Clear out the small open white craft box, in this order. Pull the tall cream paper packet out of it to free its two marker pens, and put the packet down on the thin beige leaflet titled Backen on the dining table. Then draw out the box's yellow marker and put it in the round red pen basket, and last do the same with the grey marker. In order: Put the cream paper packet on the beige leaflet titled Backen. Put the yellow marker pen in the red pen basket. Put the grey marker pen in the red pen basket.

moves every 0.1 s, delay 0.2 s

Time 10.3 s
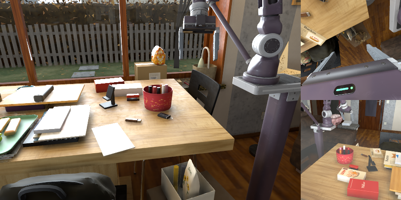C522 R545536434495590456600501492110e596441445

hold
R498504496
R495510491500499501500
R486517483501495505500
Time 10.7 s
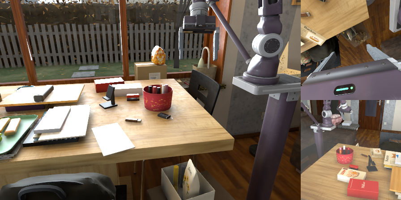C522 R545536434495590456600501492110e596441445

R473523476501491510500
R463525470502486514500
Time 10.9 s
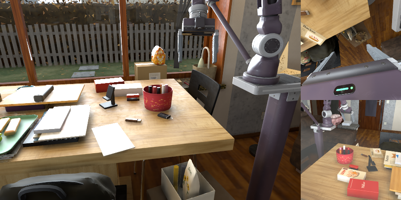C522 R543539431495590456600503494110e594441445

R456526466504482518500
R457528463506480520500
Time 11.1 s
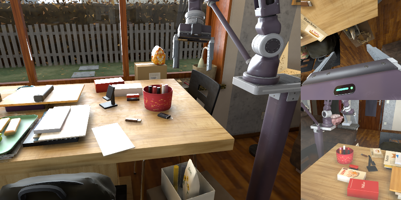C522 R537545425491590456599511502110e589442445

R460531459508478522500
R467533457510476523500
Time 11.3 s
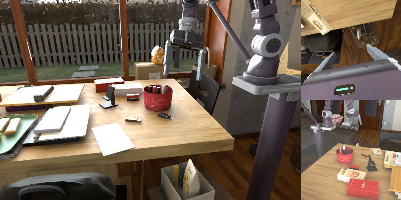C522 R527550418486590458596523517110e581445443

R475534458513475523500
R486535461515475523500
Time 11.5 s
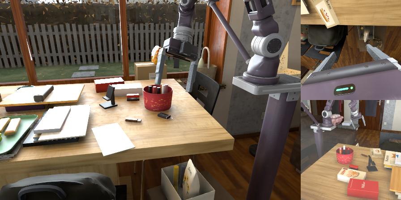C522 R521556411481590460590532530110e573448440

R496535466517475521500
R506536472520475519500
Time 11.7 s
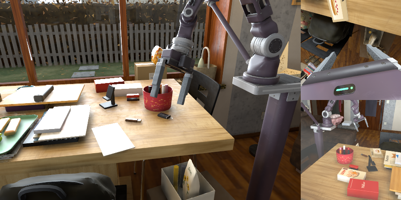C522 R515565400472590466572544554110e567452434

R515537479521475517500
R525538487523475514500
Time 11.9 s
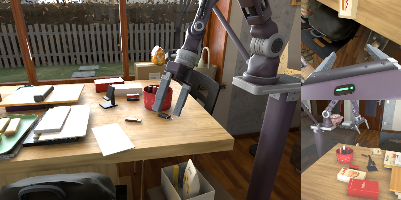C522 R515573393465589471554544572110e563457425

R533539495525475512500
R538539504524476510500
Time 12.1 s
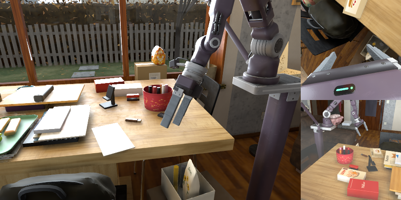C522 R519581389459589478534537586110e563461412

R541539510523479507500
R533540508518484504500
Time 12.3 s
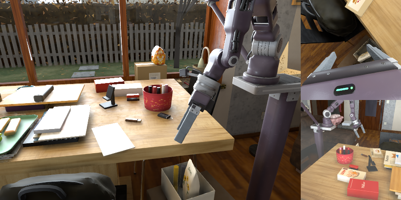C522 R526590389455588487515522596110e566468397

R519540502511491502500
R509536498505497500500
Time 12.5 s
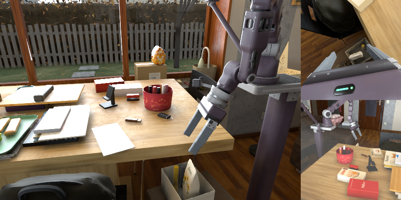C522 R535598391452588494499506600110e571477385

R504527497
R501515498
